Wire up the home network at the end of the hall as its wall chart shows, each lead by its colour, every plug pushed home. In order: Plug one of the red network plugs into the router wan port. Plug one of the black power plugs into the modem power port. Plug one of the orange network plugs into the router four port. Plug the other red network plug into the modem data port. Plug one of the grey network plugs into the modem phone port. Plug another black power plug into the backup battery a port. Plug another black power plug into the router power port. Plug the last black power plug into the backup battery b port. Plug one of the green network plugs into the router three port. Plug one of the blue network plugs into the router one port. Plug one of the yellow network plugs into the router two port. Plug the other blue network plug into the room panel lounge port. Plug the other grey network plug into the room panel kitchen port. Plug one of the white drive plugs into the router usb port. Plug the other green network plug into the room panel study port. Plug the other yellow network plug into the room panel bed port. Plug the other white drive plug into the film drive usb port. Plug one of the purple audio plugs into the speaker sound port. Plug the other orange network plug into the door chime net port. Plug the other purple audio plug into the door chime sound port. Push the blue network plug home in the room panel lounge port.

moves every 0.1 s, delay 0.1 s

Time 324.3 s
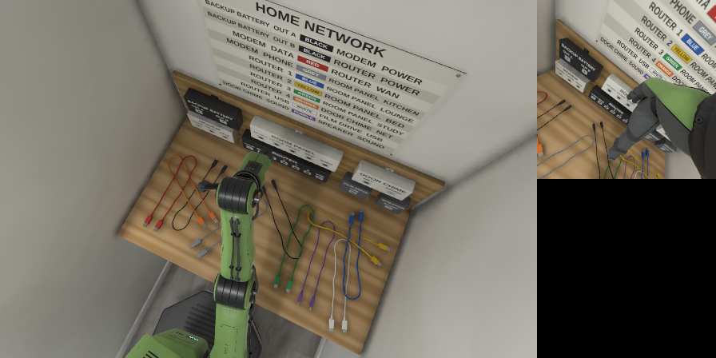C572 R488723327500600500533500594096t515488623i521606624m504606625r487607622e478731258

hold
Rm500498500
Ri498500500m500481499r500489501
Ri496500500m500456485r500458494
Ri495500500m502446462r502437467
Rm502461457r503451448
Ri498500500m502484470r502480459
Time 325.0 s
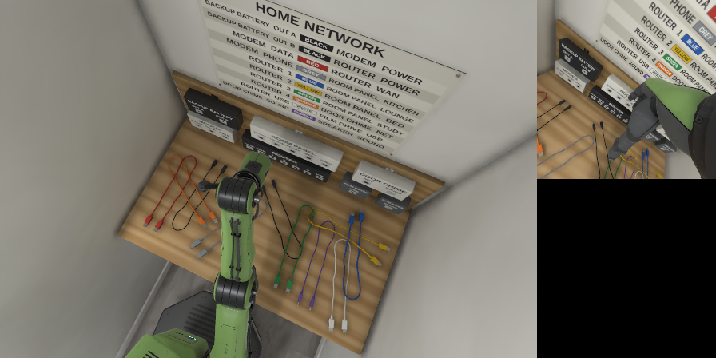C572 R488723327500600500534500594076t515488623i517605624m505552598r489549601e478731258

Rr501497481
Rm500499494r500499493
Rt500501500i500499500m500500496r500500495
R502496499502499499500t500509501i500491501m500500497r500501496
R506490498504498498500t500514501i500488501
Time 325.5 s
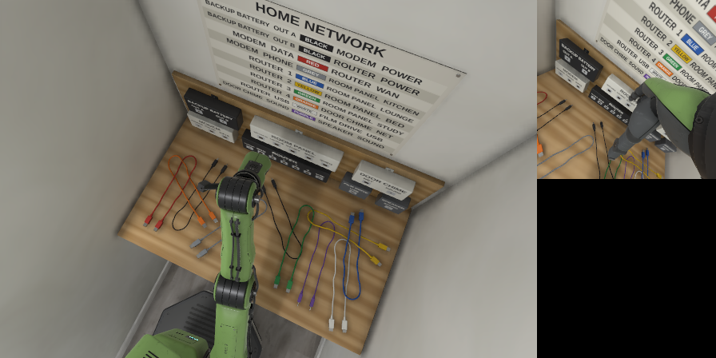C572 R488723327500600500533500594070t515489623i515604624m506544575r490540567e478731258

R512484496507497497500t500515501i500485501
R517478493510497495500t500513500i500486500
R523472490514496493500t500513500i500487500
R528466485518496490500t500513500i500488500
R533464479520497488500t500512500i500488500
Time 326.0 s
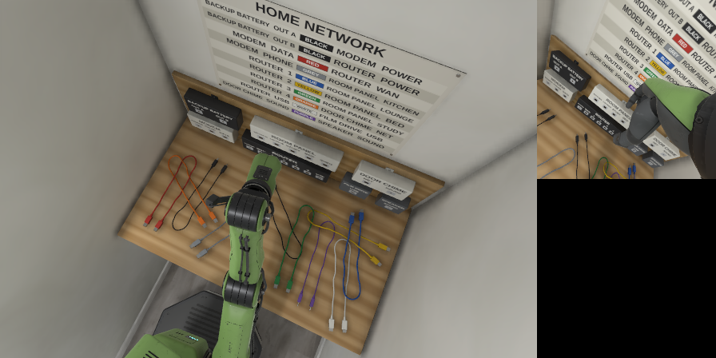C572 R498709324511597523526475593033t515513624i515579625m506544574r490540566e485734260

R535464474521499486500t500510500i500488500
R535467470521501485500t500509500i500490500
R534470466521503484500t500508500i500496500
R533474462521505483500t500503500i500497500
R531477458521506483500i499500500
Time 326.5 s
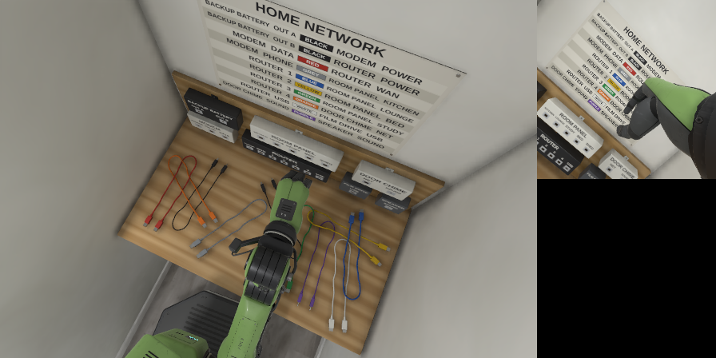C572 R518691308536574557514435575014t515527625i516567625m506544574r490540566e498743262

R528480455521508482500t501509497i501489497m500500499r500500499
R524483451520510482500t500501500i500499500m500499500r500499500
R520487449520511482500t500510498i501491498m500500499r500500499
R515491447519512481500t501517495i502485495m500500497r500500497
R510494450517512482500t499497501i499504501m500500501r500500501
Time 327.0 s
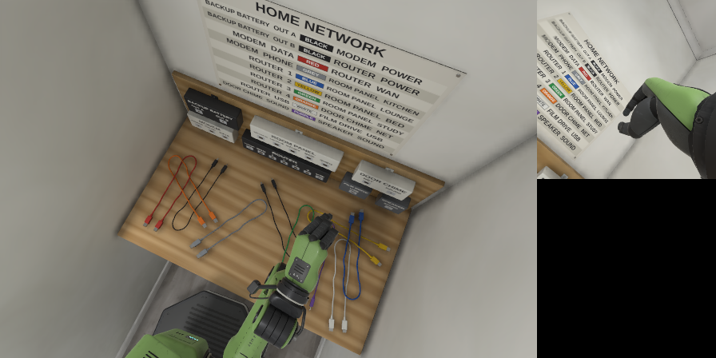C572 R530682283566532568498410544000t516538622i517555623m506543573r490540564e511754261

R505496456515511485500m500500502
R501498470510507490500t499489503r500500502
R500500487
R500500498501501499500
hold
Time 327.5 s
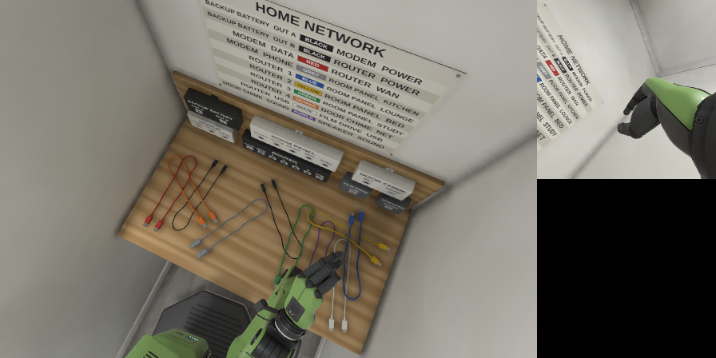C572 R532680270577510563487406530011t515529625i515565625m506544575r490540566e517760259

R501500500
B500500503
B498500510
B496500520
R499500500 B495500530
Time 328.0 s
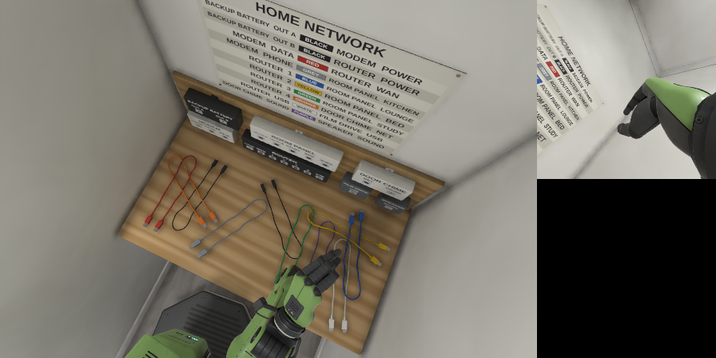C572 R531680271576510565487405530011t515528625i515565625m506544575r490540566e516760260

R499500501 B493500540
R499500502 B492500548
B490499557
B489499563
R499500500 B487499570
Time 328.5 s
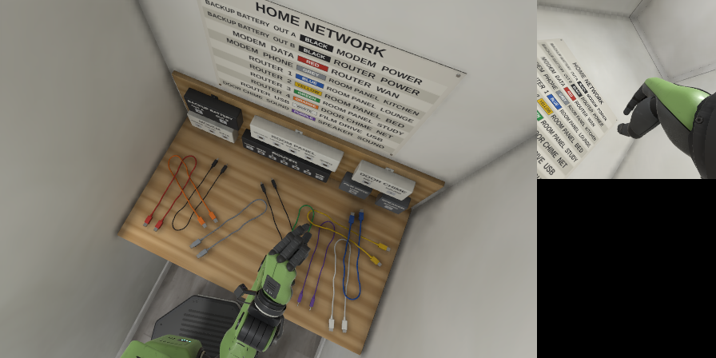C572 R512680286561510578481405527011t515528625i515565625m506544575r490540566e499760273

R499500500 B487499574
B486499578
B486499581
B485499583
R499500500500500500500 B485499583
